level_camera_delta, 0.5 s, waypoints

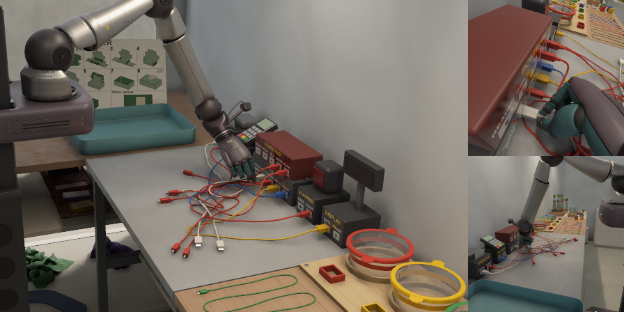R 81 769 1835, 39 91 15, 36 0 -93, 0, tips 15 37 125, 16 53 126, 6 43 70, -10 40 62, -21 40 56. Base. Camera 799, 1 36 93, 100 -4 0

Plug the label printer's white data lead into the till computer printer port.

R504498510499511502500t503530486i506470484m501500494r500501495l500501496
